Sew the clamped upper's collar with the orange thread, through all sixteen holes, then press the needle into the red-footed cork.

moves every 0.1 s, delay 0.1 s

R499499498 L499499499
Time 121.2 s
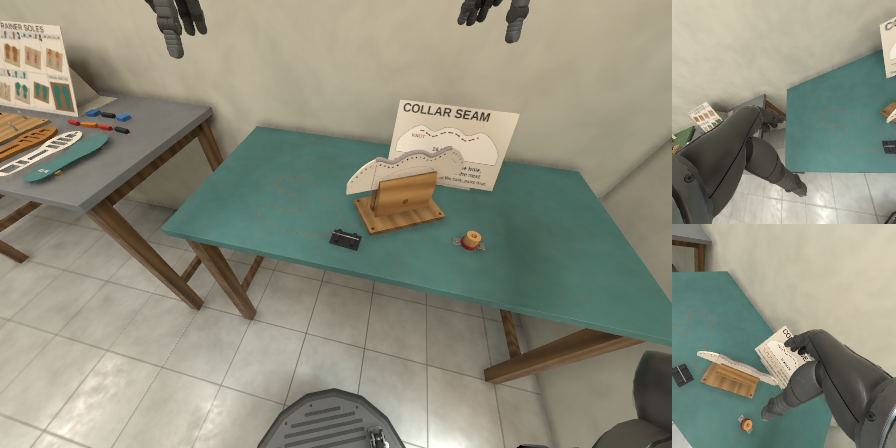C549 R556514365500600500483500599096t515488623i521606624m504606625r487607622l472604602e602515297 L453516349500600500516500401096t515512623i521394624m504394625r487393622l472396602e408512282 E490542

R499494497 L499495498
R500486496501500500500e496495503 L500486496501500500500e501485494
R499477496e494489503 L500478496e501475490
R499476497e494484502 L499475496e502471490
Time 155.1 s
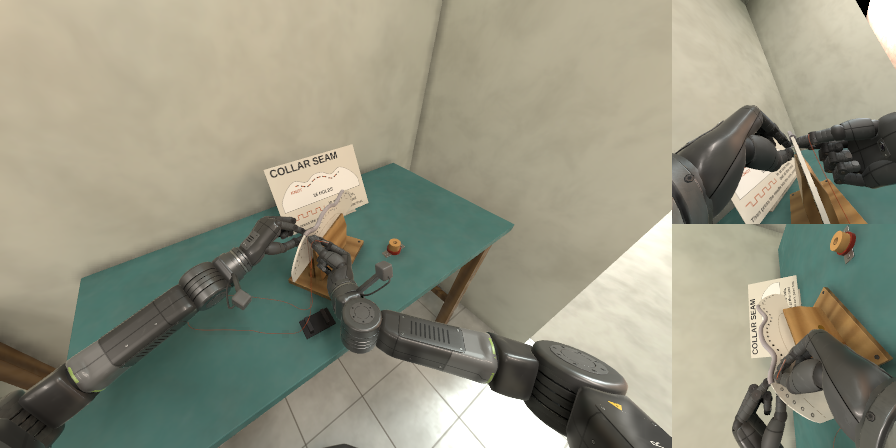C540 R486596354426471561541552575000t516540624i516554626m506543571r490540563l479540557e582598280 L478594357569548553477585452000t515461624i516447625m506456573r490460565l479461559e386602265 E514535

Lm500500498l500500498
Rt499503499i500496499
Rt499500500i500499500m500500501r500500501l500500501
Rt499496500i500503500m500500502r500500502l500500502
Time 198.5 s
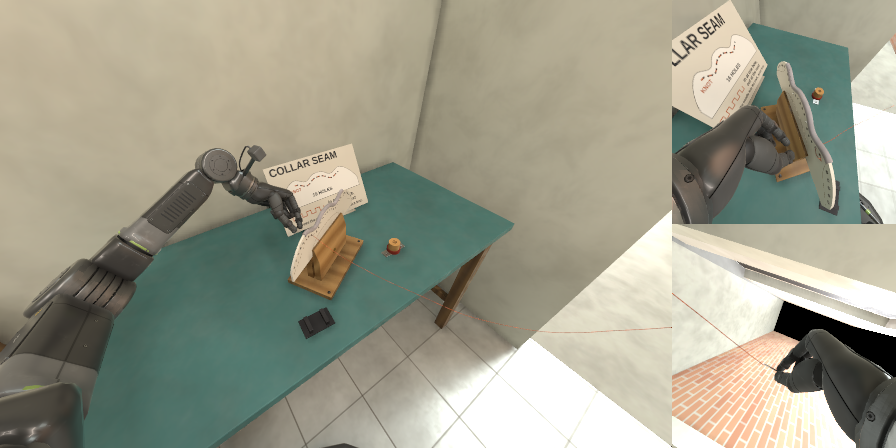C540 R716554297584542465535508593000t515540625i517553626m506543570r490541562l478539557e636541221 L473596368547576455458474413001t515465624i516442626m506456574r490459566l478461559e400579306 E514535

R541484460497499486500e500505481
R540483457497500486500
R537482456497499486500
R534484455497499487500
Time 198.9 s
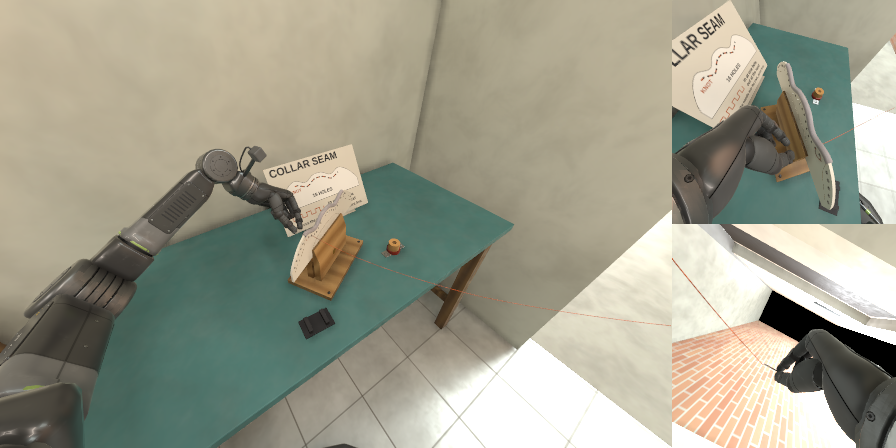C540 R733548281590525465535505594000t515540625i517553626m506543570r490541562l478539557e636544214 L473596368547576455458474413001t515465624i516442626m506456574r490459566l478461559e400579306 E514535

R531484455498500488500
R525485460500501490500
R517487468500501492500
R509491479500500494500
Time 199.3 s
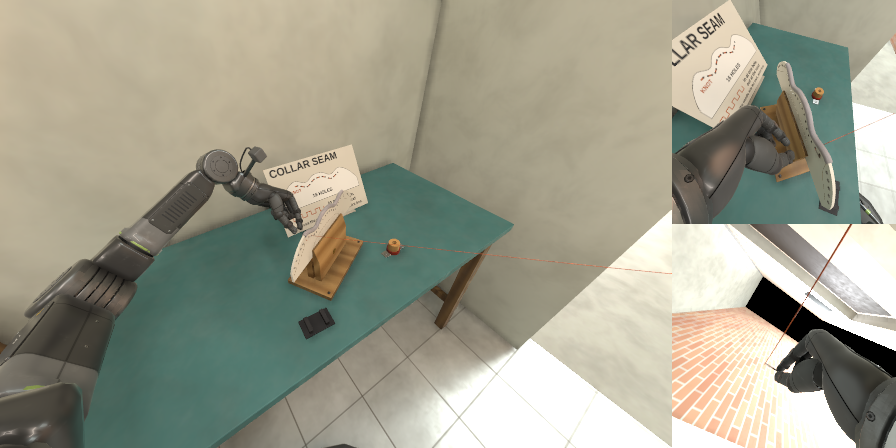C540 R747542264593509465535502594000t515540625i517553626m506543570r490541562l478539557e636547208 L473596368547576455458474413001t515465624i516442626m506456574r490459566l478460559e400579306 E514535

R503495489
hold
R499498500
hold
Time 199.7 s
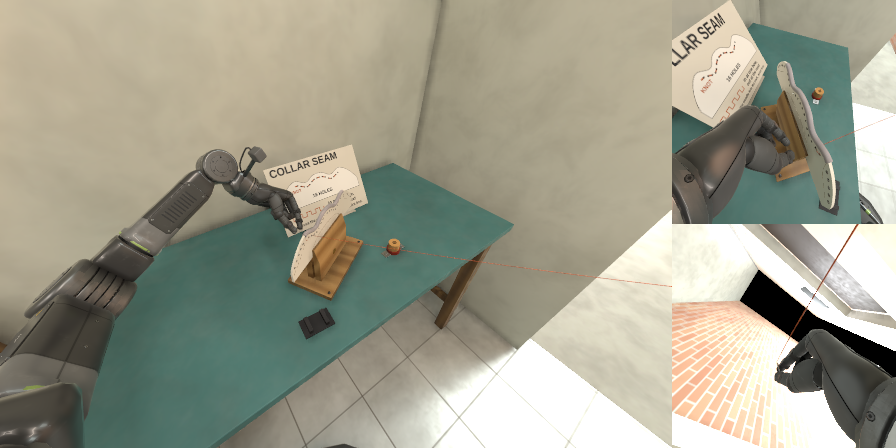C540 R749540259594505465535501594000t515540625i517553626m506543570r490541562l478539557e636549206 L473596368547576455458474413001t515465624i516442626m506456574r490459566l478460559e400579306 E514535

hold
hold
R498498500
R496497500 L498500500
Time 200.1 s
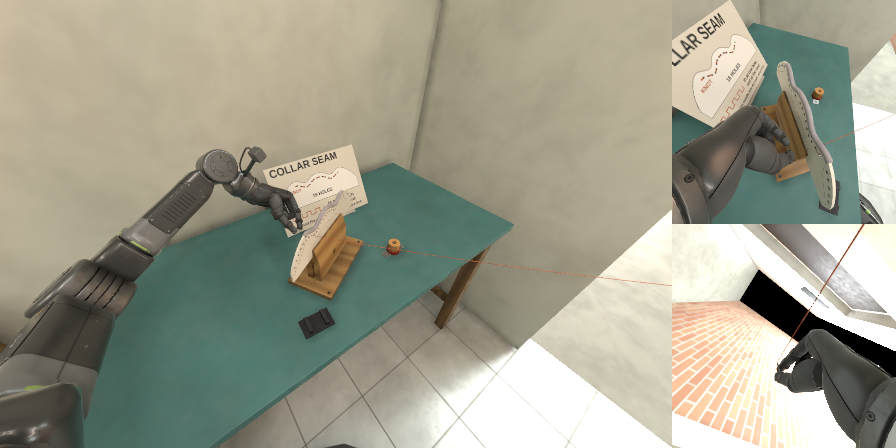C540 R749540259593505465535501594000t515540625i517553626m506543570r490541562l478539557e636548206 L473596368547576455458474413001t515465624i516442626m506456574r490459566l478461559e400579306 E514535

hold
hold
R498498499
hold
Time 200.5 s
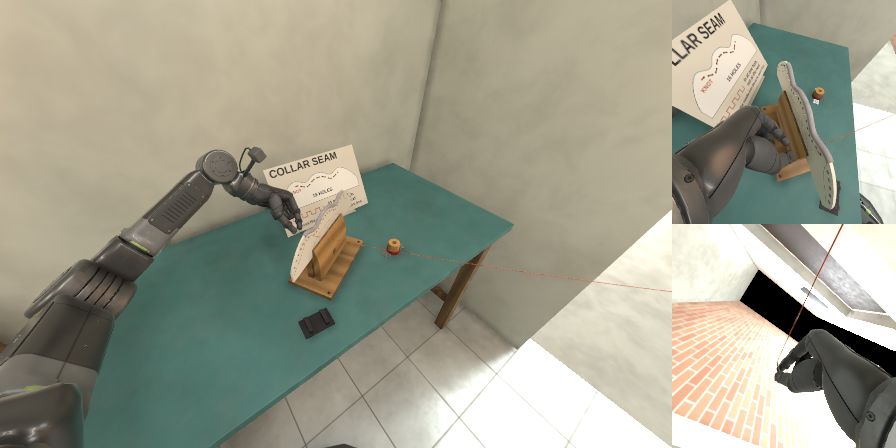C540 R749540259593504465535501594000t515540625i517553626m506543570r490541562l478539557e636549205 L473597368547576455458474413001t515465624i516442626m506456574r490459566l478460559e400579306 E514535

hold
hold
hold
hold
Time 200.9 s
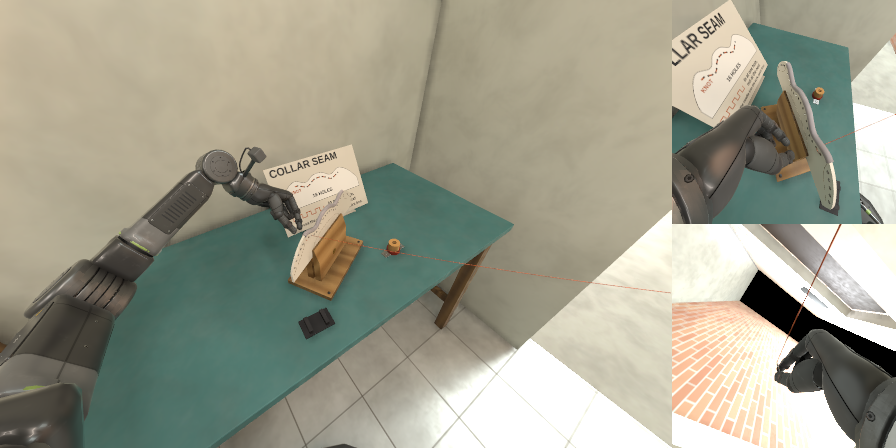C540 R749540259593504465535501594000t515540625i517553626m506543570r490541562l478539557e636549205 L473597368547576455458474413001t515465624i516442626m506456574r490459566l478460559e400579306 E514535

hold
hold
hold
hold
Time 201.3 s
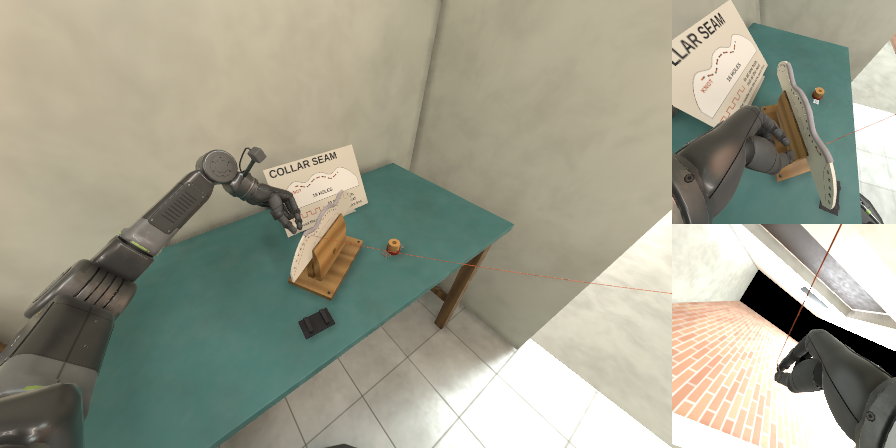C540 R749540259593505465535501594000t515540625i517553626m506543570r490541562l478539557e636549205 L473597368547576455458474413001t515465624i516442626m506456574r490459566l478461559e400579306 E514535

hold
hold
hold
hold
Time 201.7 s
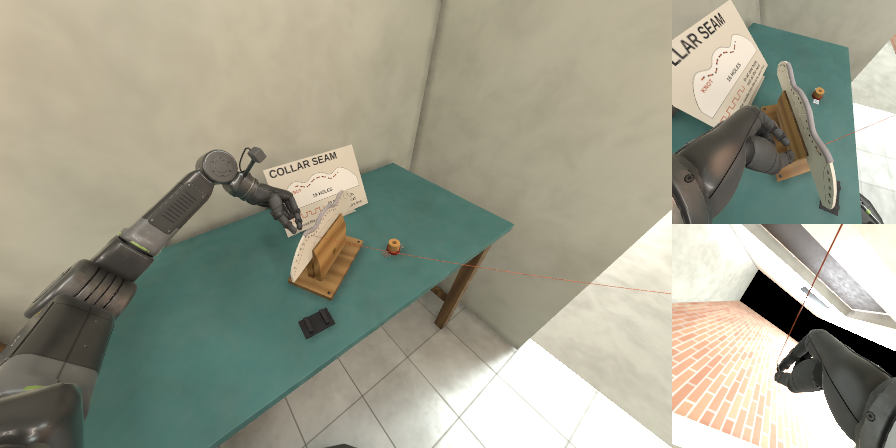C540 R749540259593505465535501594000t515540625i517553626m506543570r490541562l478539557e636549205 L473597368547576455458474413001t515465624i516442626m506456574r490459566l478460559e400579306 E514535

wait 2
R503497498
R507497496
R506497497
R501498500501500501500
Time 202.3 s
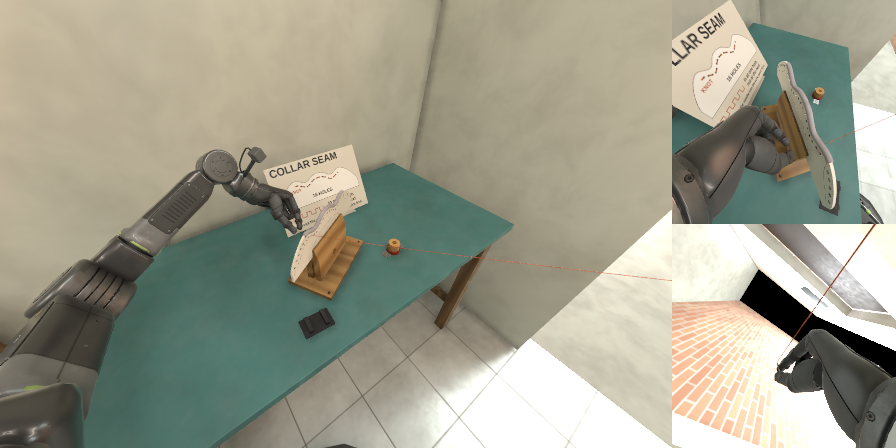C540 R751539258593505465535501594000t515540625i517553626m506543570r490541562l478539557e636548206 L473597368547576455458474413001t515465624i516442626m506456574r490459566l478460559e400579306 E514535

R494500509503499503500
R487503519506499506500
R480506531508498510500
R476509538511497513500
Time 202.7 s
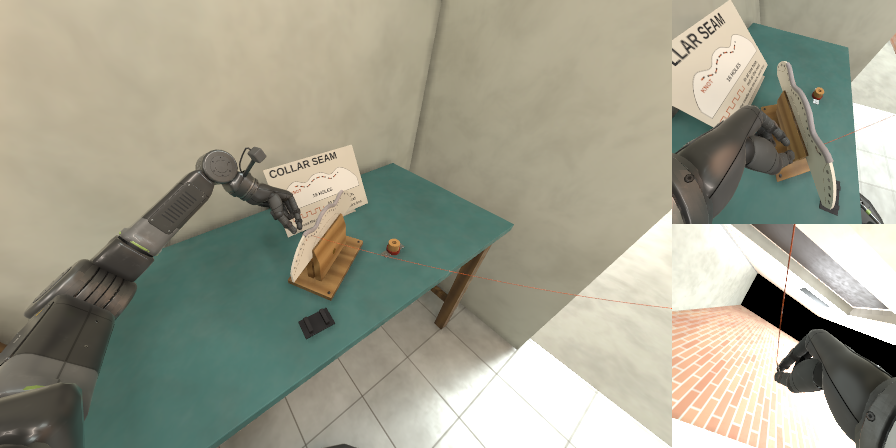C540 R748541263593512466534498594000t515540625i517553626m506543570r490541562l478539557e636547208 L473597368547576455458474413001t515465624i516442626m506456574r490459566l478461559e400579306 E514535

R472510542512497515500
R469511541512497516500
R466510541512496516500
R466510538512496516500e499492509
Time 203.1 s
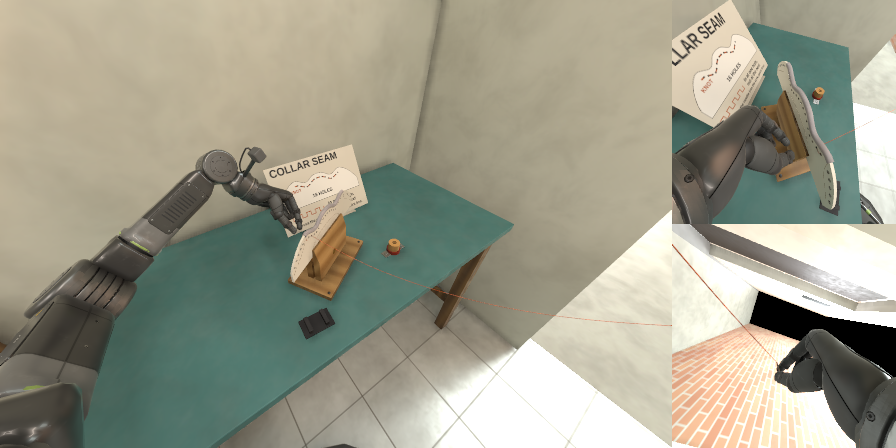C540 R737547280590536474532489594000t515540625i517553626m506543570r490541562l478539557e636545212 L473597368547576455458474413001t515465624i516442626m506456574r490459566l478461559e400579306 E514535

R464510538512496517500
R463508536511496517500
R461509535511496517500 L498499499
R461509534510496517500
